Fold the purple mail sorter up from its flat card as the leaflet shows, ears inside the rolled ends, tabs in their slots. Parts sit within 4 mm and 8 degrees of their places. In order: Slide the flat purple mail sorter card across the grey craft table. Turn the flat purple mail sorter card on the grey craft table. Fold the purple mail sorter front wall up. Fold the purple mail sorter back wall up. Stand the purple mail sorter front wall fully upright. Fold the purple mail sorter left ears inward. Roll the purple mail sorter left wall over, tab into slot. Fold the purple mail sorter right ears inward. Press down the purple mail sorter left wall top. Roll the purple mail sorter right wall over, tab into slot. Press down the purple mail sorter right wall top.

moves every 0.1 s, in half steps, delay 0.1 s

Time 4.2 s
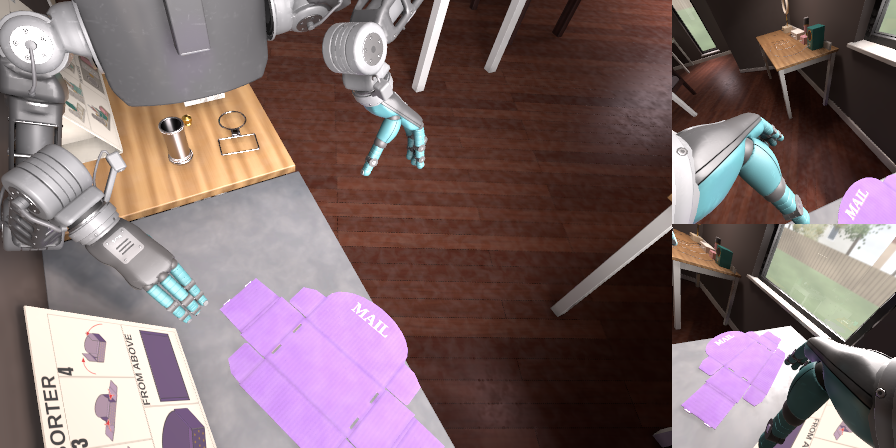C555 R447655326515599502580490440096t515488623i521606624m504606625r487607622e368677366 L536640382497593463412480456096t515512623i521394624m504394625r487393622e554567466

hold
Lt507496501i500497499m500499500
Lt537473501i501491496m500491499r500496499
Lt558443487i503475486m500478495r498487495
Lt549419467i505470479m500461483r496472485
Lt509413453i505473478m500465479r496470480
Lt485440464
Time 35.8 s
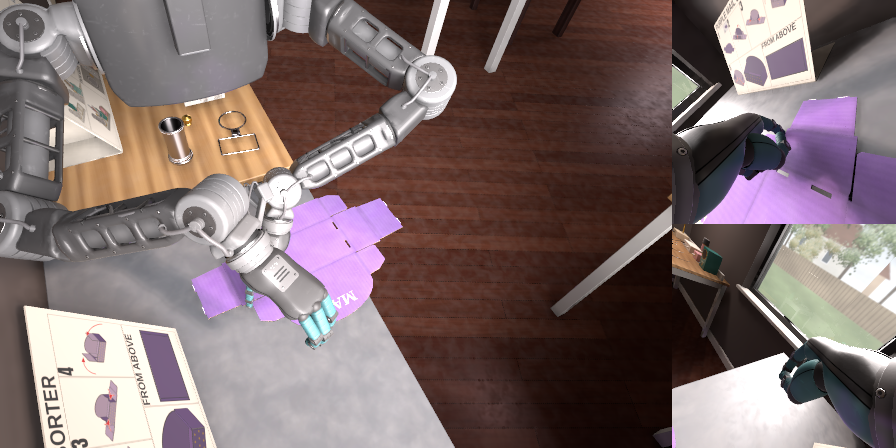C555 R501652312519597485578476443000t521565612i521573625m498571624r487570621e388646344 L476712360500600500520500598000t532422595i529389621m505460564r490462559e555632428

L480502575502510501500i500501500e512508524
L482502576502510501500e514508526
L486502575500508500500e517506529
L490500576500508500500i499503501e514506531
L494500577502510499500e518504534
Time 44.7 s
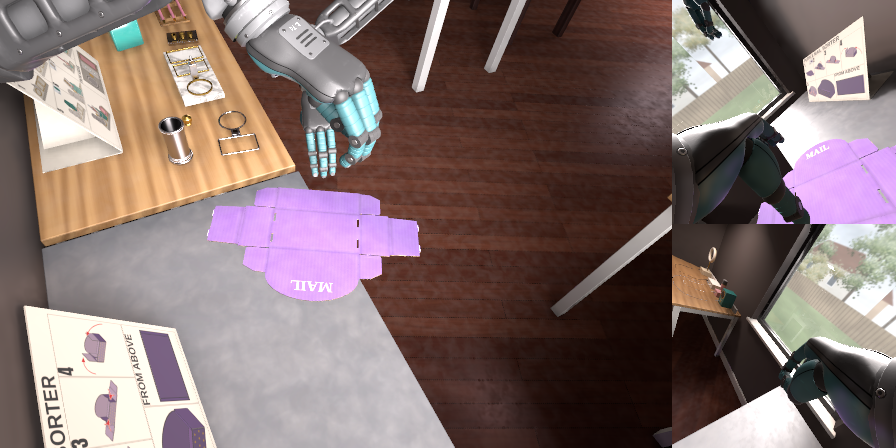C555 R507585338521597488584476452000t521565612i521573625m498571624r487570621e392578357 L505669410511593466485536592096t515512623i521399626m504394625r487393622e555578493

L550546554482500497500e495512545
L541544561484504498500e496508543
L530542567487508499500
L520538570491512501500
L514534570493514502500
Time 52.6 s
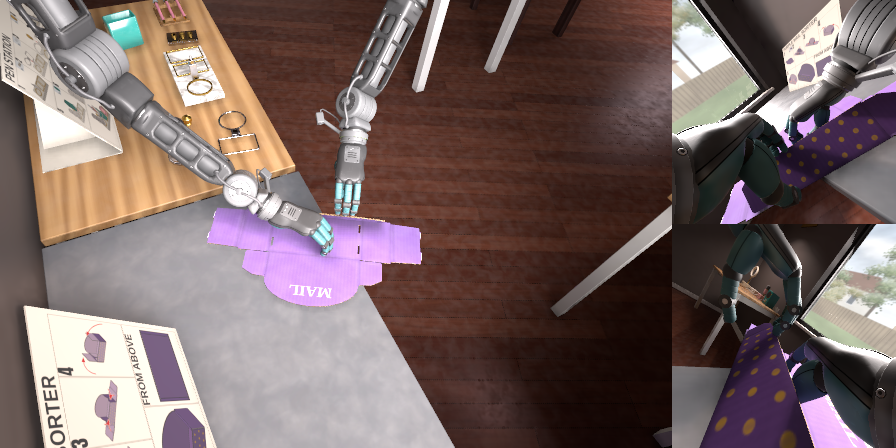C555 R504712386540591487586458471000t521565612i523572626m498572624r486571621e395627423 L518697405499596471505529596053t515488624i521421625m504418625r487418622e549589492

R492468493i497496499 L499518523493502502500t500496500i500504500m500505500r500505500
R495444485i497499498 L497534514t500496500i500504500m500505500r500505500
R495434485i499501499 L500534500t500496500i500504500m500505500r500505500e489520485
R493426484i501502500 L501522498t500496500i500504500m500505500r500505500e493512484
R489422483 Lt500496500i500504500m500505500r500505500
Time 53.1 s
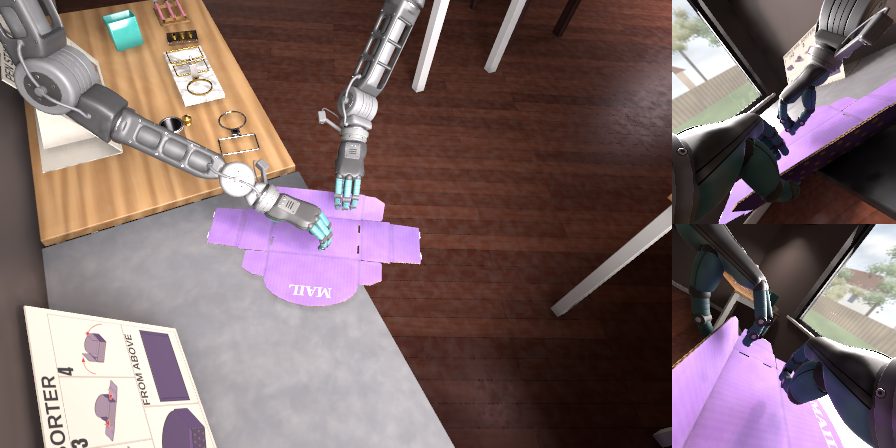C555 R503702384537592487587460470000t520564612i520571625m498570624r486570621e384626408 L518701409498594466506534594040t515482624i521427625m504426625r487426622e548592494

R490420481 Lt500496500i500504500m500505500r500505500
R491426484 Lt500496500i500503500m500505500r500506500
R494454489 Lt500496500i500504500m500505500r500506500
Lt500496500m500505500r500506500
R500500500 Lt500496500i500504500m500505500r500506500
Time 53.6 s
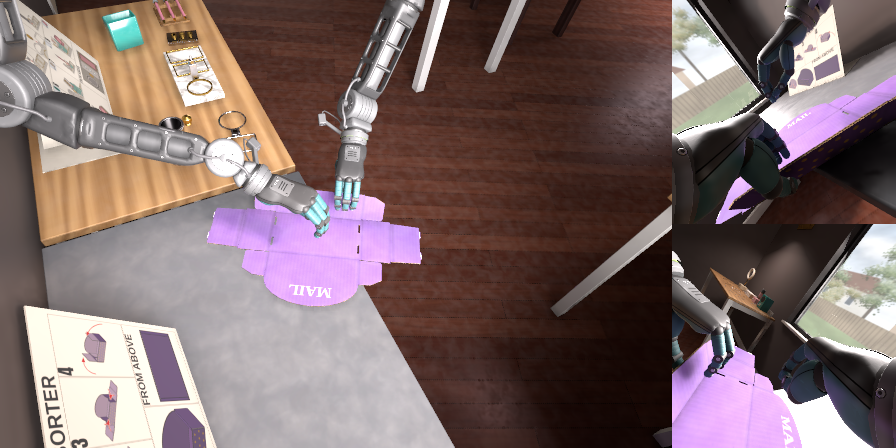C555 R500683379537592487587461470000t521565611i521573626m498570624r486570621e374621393 L518702409498594466506534594027t515476624i521433625m504434625r487435622e548592493

Lt500495500i500504500m500505500r500506500
Lt500495500m500505500r500506500
Lt500495500i500504500m500505500r500506500
Lt500495500i500504500m500505500r500506500
Lt500495500i500504500m500505500r500505500
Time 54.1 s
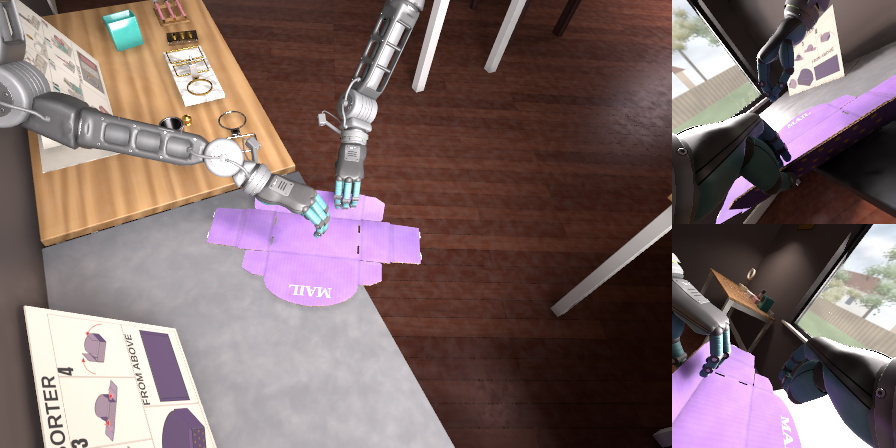C555 R500683379537592487587461470000t521565611i521573626m498570624r486570621e374621392 L518702409498594466506534594013t515469624i521440625m504443625r487445622e548592493

Lt500495500i500504500m500505500
Lt500495500i500504500m500505500
Lt500499500i500504500
Li500504500m500501499
Li500504500
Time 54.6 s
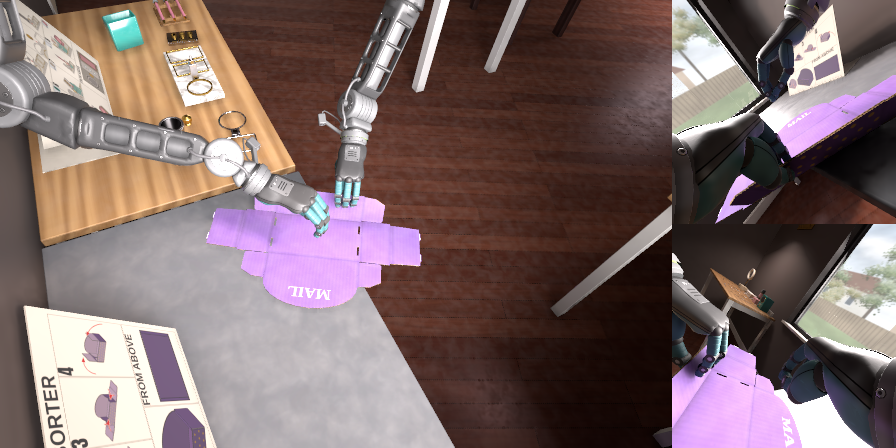C555 R500683379537592487587461470000t521565611i521573626m498570624r486570621e374621393 L518702409498594466506534594003t515465625i521445625m504448626r487448622e548592493

Lt501485495i500505498m500504498r501503499
Lt502472489i499511494m500508496r501505498
Lt504464482i499516491m501511494r501506497
R497498501501502503500 Lt504467483m501511494
R493496502500502506500e496504511 Li500518491m500511494
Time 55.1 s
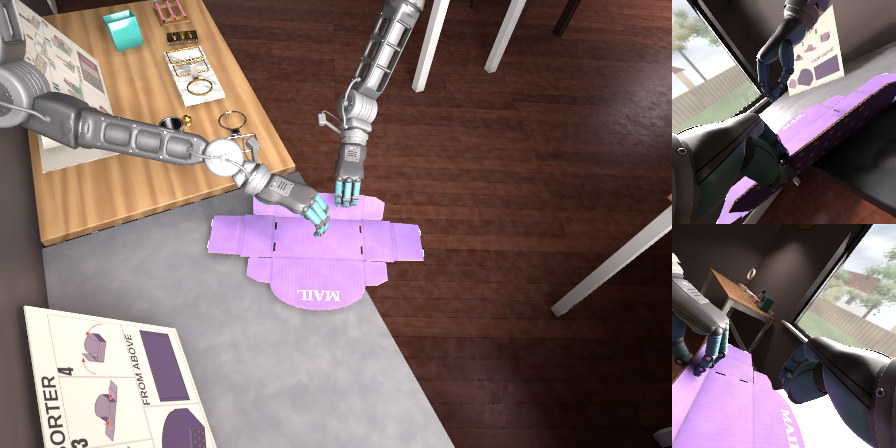C555 R500683379537592487587461470000t521565611i521573626m498570624r486570621e374621393 L518702409498594466506534594000t516461624i520448624m505449625r488451621e548592493

R489494502499502508500e491510524 Lr500502499
R483494506500504511500e488516532 Lt503469484r500501500
R477494504499504513500e483518538
R468496505501502515500e481518544
R459498506504498519500e479518550
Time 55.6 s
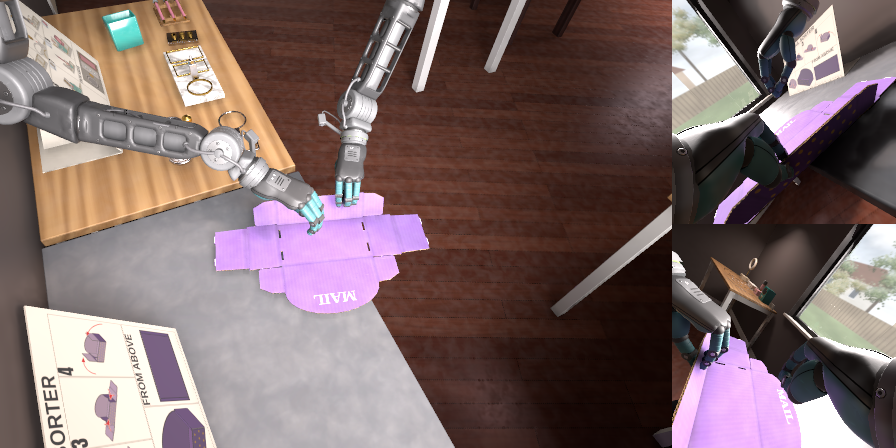C555 R495682380528595486589469468000t521565611i521573626m498570624r486570621e370625401 L518702409498594466506534594000t516460624i519447624m502451624r488453620e548592493

R451498509505494519500e477518553
R447498509505490519500e474516556
R442498512506486517500e476512557
R439498513507482516500e475510554
R439498513506482513500e475508553 Lt502469484m503510495
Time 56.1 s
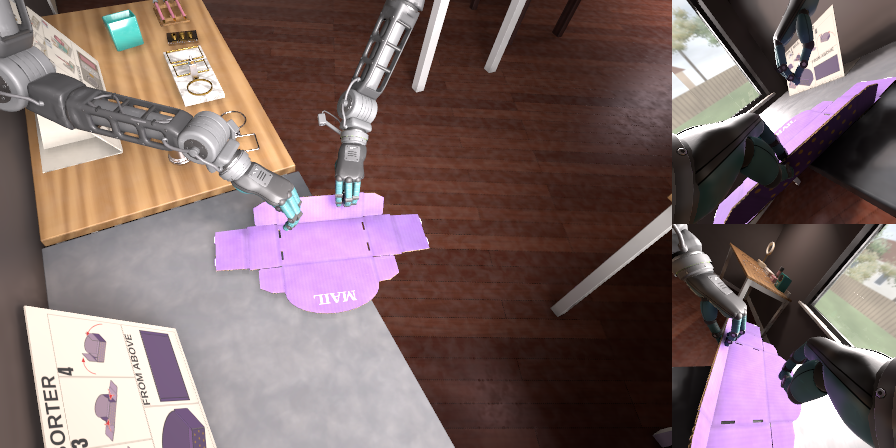C555 R482681382514599492595485473000t521565611i521573626m498570624r486570621e365628413 L518702409498594466506534594000t516460624i519447624m502451624r488453620e548592493

R443498510505482510500e477504547
R447496509505482508500e481502542
R456496509504484506500e484500535
R467498508503486503500e488500525 Lt500469484r500500501
R477498504502490501500e492500516
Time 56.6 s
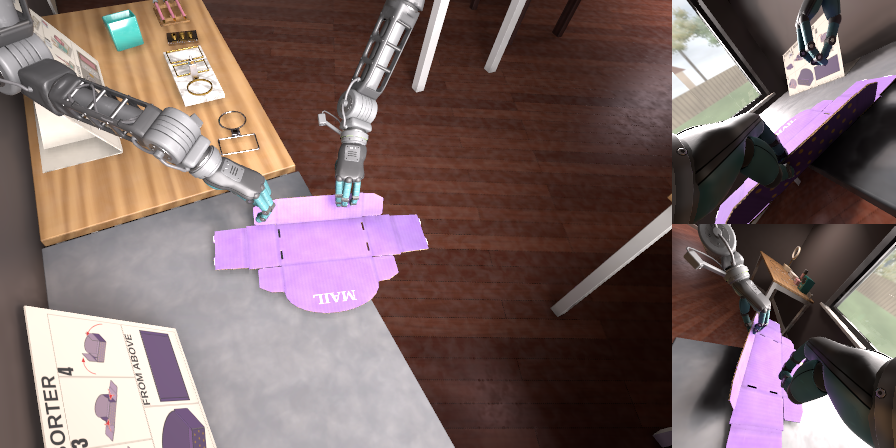C555 R466680386505600499599494489000t521565611i521573626m498570624r486570621e359629426 L518702409498594466506534594000t517460624i519448624m506450625r488453620e548592493

Re496500509
Lr501504498
R500500500
hold
hold
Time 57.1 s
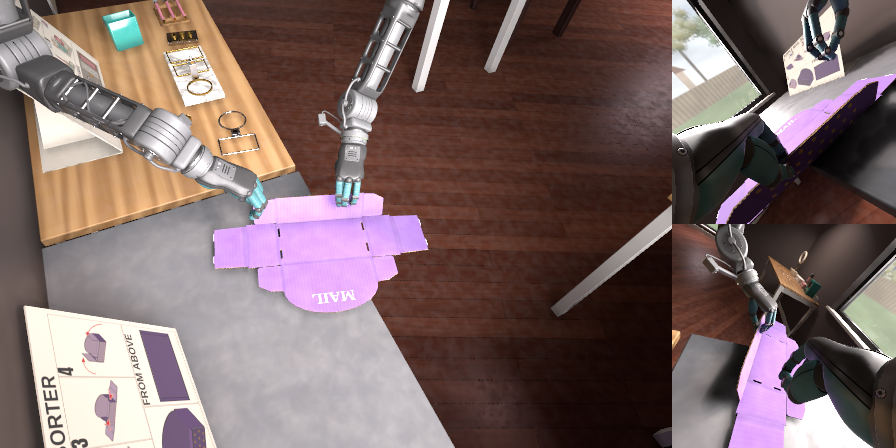C555 R464680386505600500600495492000t521565611i521573626m498570624r486570621e358629428 L518702409498594466506534594000t517460624i519448624m506450625r488454621e548592493

L477500508500484500500
L457500518500470500500
L443502525500466500500
L446500522500466500500
L445500519500464500500
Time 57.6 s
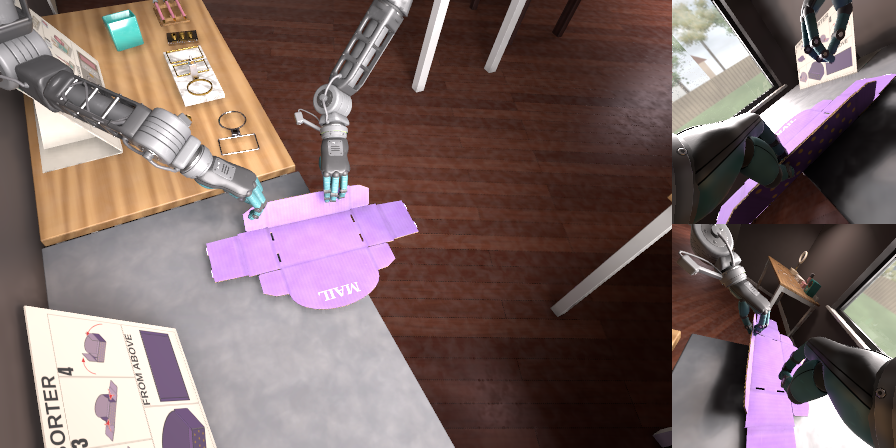C555 R464680386505600500600495492000t521565611i521573626m498570624r486570621e358629427 L508702413506594466484534593000t517460624i519448624m506450625r488454621e544598495

L441500518500464500500e469538490
L442502516502466501500
L446500513502466501500
L444500511500466500500
L441500509500466500500t499469484m499511494r500502499
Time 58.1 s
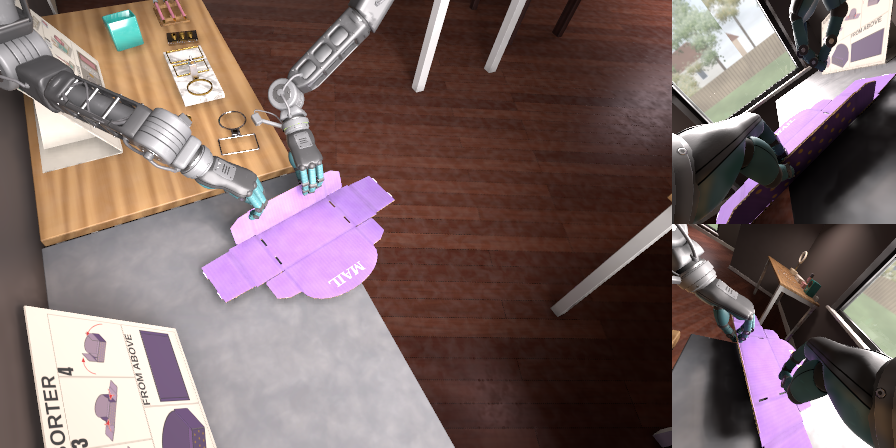C555 R464680386505600500600495492000t521565611i521573626m498570624r486570621e358629427 L495702417515594470458534584000t517460624i519448624m506450625r488454621e536606494

L441500507500466500500
L444500506500466500500
L443502504500466500500e433542478
L444502502500466500500
L455500500500472500500
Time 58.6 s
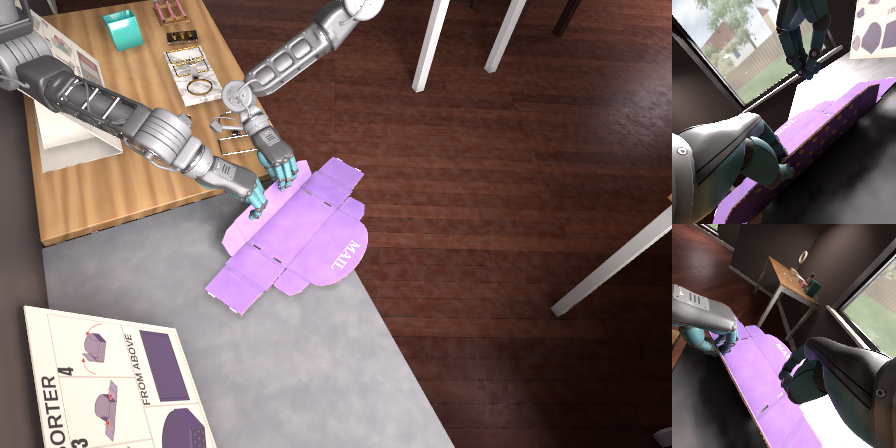C555 R464680386505600500600495492000t521565611i521573626m498570624r486570621e358629427 L480702419524594476434534567000t517461624i519448624m507450625r488454621e520619490

L468500500502478501500
L475500499500482500500
L473500498500484500500
L481500499
hold
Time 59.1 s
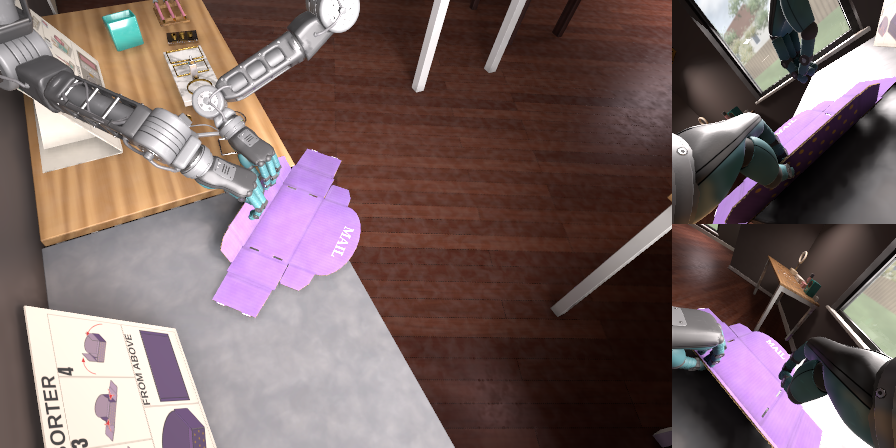C555 R464680386505600500600495492000t521565611i521573626m498570624r486570621e358629427 L471702419529594481423534553000t517461624i519448624m507450625r488454621e506625487

Lt498469484m499512493
L502500501499500502500
hold
L500500500500502500500m503508495r501503499
L501500503500514500500
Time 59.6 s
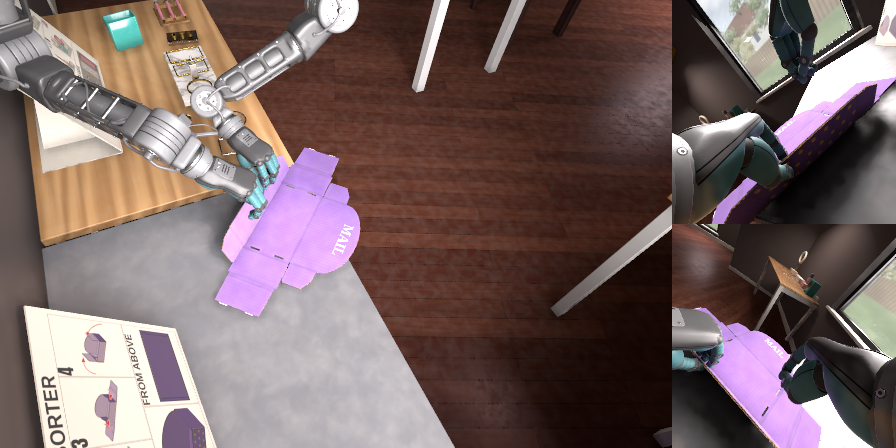C555 R464680386505600500600495492000t521565611i521573626m498570624r486570621e358629427 L471702419528594481422534553000t515460624i519448624m502451624r488454621e506625487

L502500505498526499500
L505500504498526499500t498469484i500519490m502510495r500501499e535486503
L501500503499520502500
L500500500499518502500
L501502503500516500500i498515492m497513492r501503498
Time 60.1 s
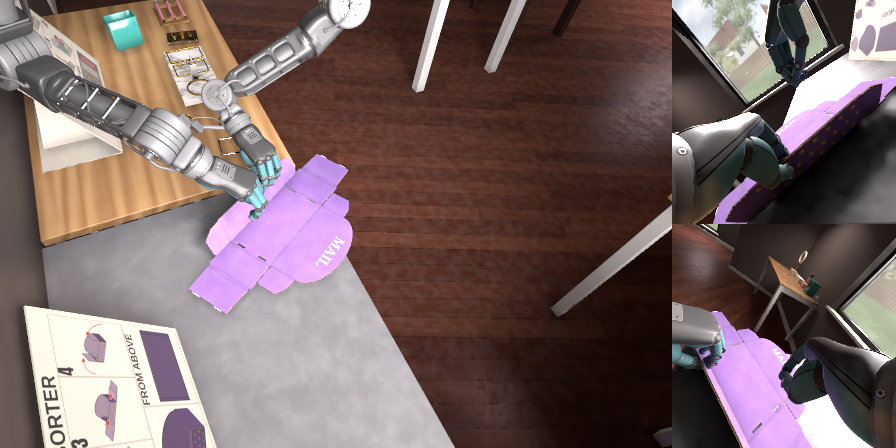C555 R464680386505600500600495492000t521565611i521573626m498570624r486570621e358629427 L471702420524594475435534568000t516461624i522448624m508450625r487453621e513622488

L504500501500510500500i498514493r501504498
L501498498i496512495
Li495508497m500511494
Li498515493
Lt499469484i499518490m502510494
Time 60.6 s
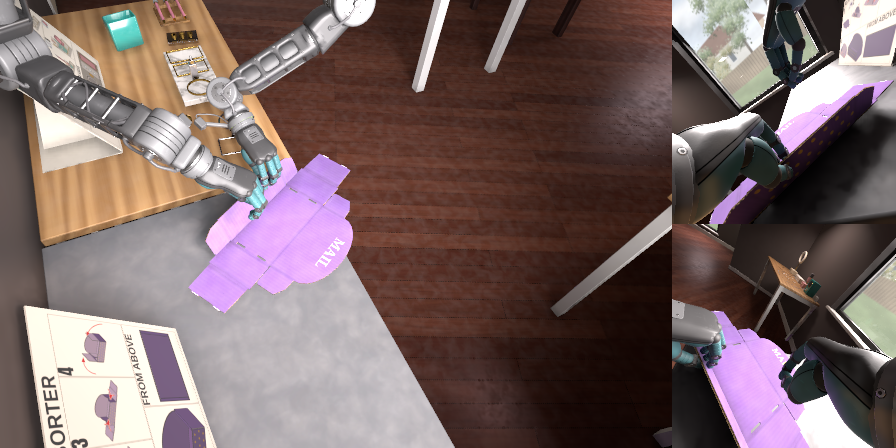C555 R464680386505600500600495492000t521565611i521573626m498570624r486570621e358629427 L472702420522594474438534571000t515460624i521446625m502451624r488454621e515621489

Li499519490m503509495
Li501520489m502510494
Lt500477489i500512494m499508495
Lt500493498i501490501m500497499r500497501
Lt498527504i502455500m499463503r497474505
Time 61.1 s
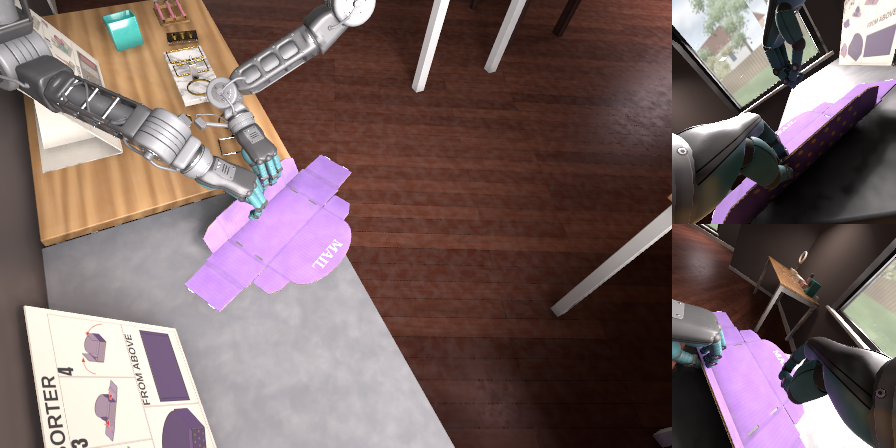C555 R464680386505600500600495492000t521565611i521573626m498570624r486570621e358629427 L472702420522594474438534571000t514461624i520447624m504450624r488454621e515621489

Lt503564492i501433489m497434494r494445500
Lt500568485i499441483m500430483r498430488
Lt501542483r501447483
Lt498521486i500488492r504472486
Li500494496m501494496r504491494
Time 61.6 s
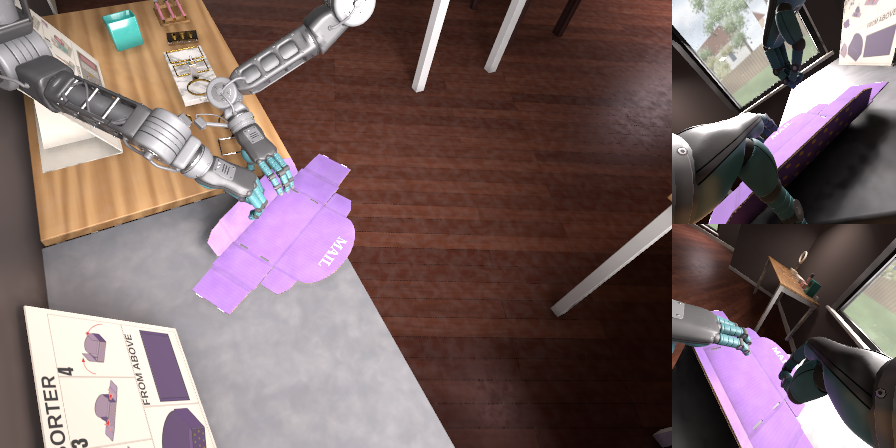C555 R464680386505600500600495492000t521565611i521573626m498570624r486570621e358629427 L472702420522594474438534571096t515529612i521375610m503373611r485378612e515621489

Lr502493494
L501486492503492503500t501502498m500499499
L503460475508480507500t501501499
L504440463509472510500r500499499e497498480
L505434459510468513500e495498474
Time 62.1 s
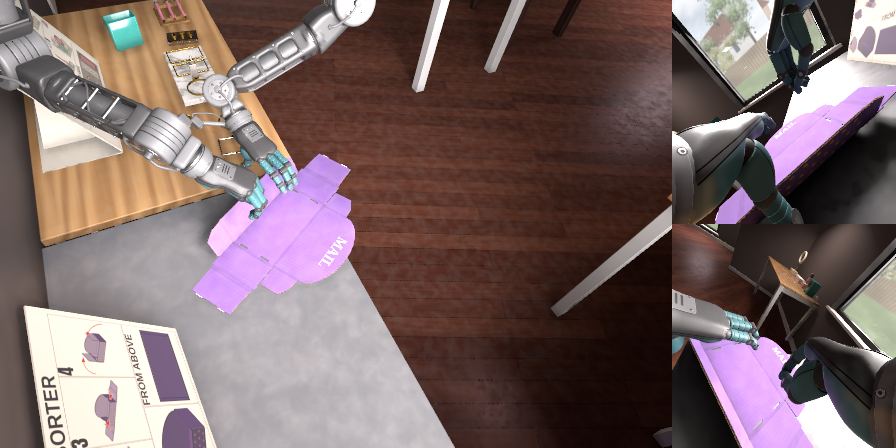C555 R464680386505600500600495492000t521565611i521573626m498570624r486570621e358629427 L472695416521596481428528563096t515536606i521371607m504370608r487369604e515621487

L521440463510472513500
L546452469510482513500
R513518511499498502500 L572462474510492513500
R530548529500494506500e521502480 L589468476508496512500
R536576535501494509500e526502472 L596482475508496512500
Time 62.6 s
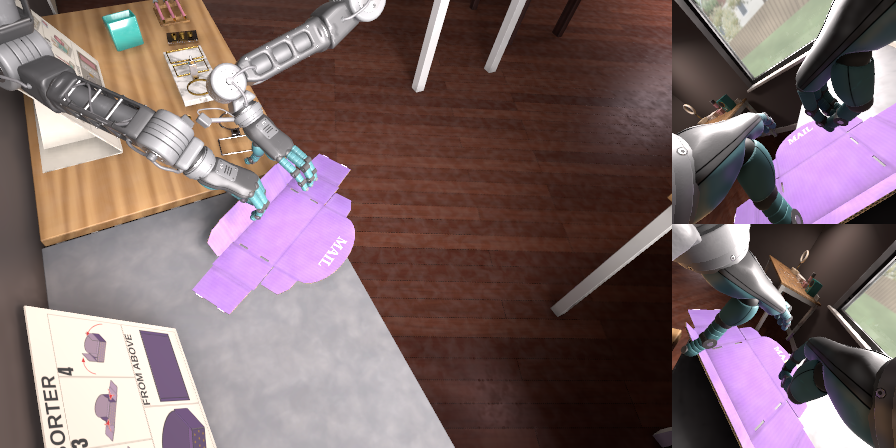C555 R466683388504600500600496493000t521565611i521573626m498570624r486570621e359629428 L483683408512599492417514554096t515536606i521371607m504370608r487369604e520618486

R523590524500496506500e522500466 L595500470509494514500
R509574514e515500478 L591520469508490518500
R500536504e505500491 L590536468509486521500
R499508502500500500500e503500499 L588544466509484521500
R501498498e501500498 L589546464510482519500
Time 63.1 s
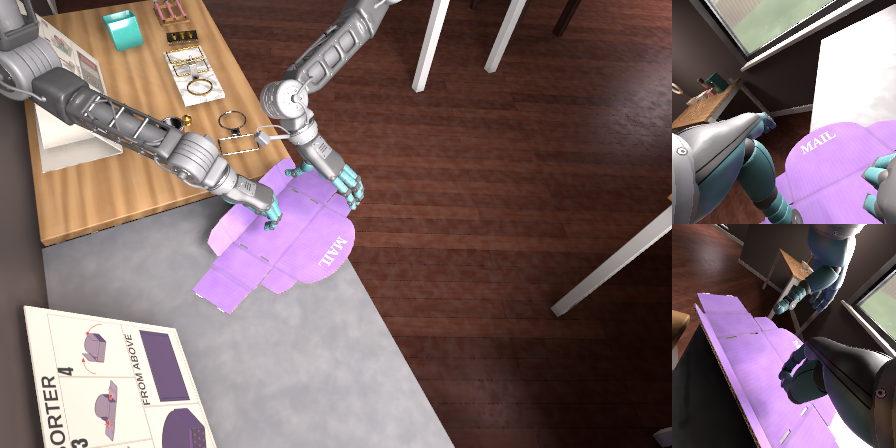C555 R470699393500600500600500496000t521565611i521573626m498570624r486570621e364629421 L508687401496600501411496546096t515536606i521371607m504370608r487369604e530611487

L585550464509484521500
L578554464510488523500
L572562464510492523500
L566568461510498525500e482496437
L548558469507500522500
